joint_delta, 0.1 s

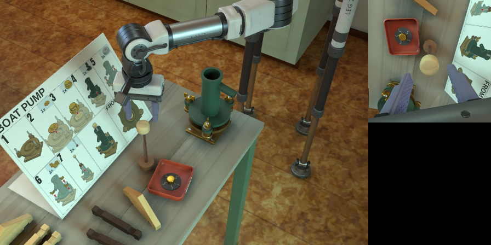R joints 5 101 98 47 77 92 -61, 842 -321 967, 0 1 -100, 16 -99 -1, 55. Torso joints 624. Camera 1557 1 1787, -65 -19 -74, -29 96 0

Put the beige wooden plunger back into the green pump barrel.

R499482508503508481499500
